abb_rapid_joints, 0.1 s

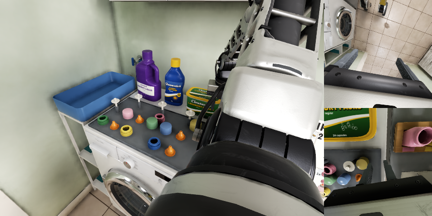R joints 3 128 -78 89 -23 36 16, 118 -684 133, 1 -11 -99, -99 -14 0, 32. L joints 152 29 -120 90 -39 97 -130, 379 140 451, 0 0 -100, 0 100 0, 110. Torso joints 473. Base. Head -63 34. Camera 80 -79 514, 37 -74 -56, -89 -45 0
T_ROB_R: MoveAbsJ [3.5,127.9,-78.0,89.1,-22.6,35.7,16.4], vmax, fine, tool0;
T_ROB_R: g_MoveTo 32.0;
T_ROB_L: MoveAbsJ [151.8,28.6,-120.3,90.4,-38.9,96.9,-129.9], vmax, fine, tool0;
T_ROB_L: g_MoveTo 110.0;
Set_torso [472.8];
Set_base [0.0,0.0,0.0];
Set_head [-63.1,34.4];

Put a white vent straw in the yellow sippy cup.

T_ROB_R: MoveAbsJ [-4.4,125.1,-65.7,83.7,-23.8,42.3,21.7], vmax, fine, tool0;
T_ROB_L: MoveAbsJ [151.7,28.6,-120.3,90.3,-38.8,96.9,-129.9], vmax, fine, tool0;
